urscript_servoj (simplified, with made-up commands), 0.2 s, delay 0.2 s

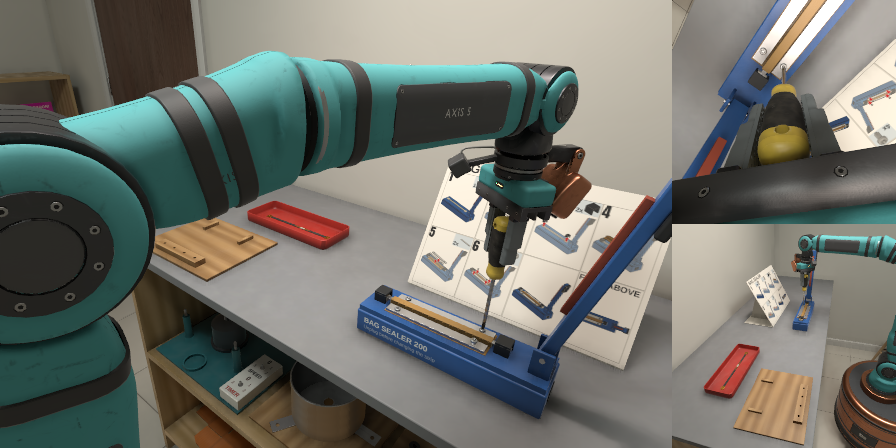R joints 32 0 91 0 89 23, 569 -321 221, 0 1 -100, 82 57 0, 33. Base. Camera -42 -281 518, 85 32 -42, 36 -93 2
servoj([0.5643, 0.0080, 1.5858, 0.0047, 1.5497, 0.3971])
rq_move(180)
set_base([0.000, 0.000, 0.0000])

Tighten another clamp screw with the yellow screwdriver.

servoj([0.5603, 0.0079, 1.5855, -0.0030, 1.5524, -0.6226])
rq_move(202)
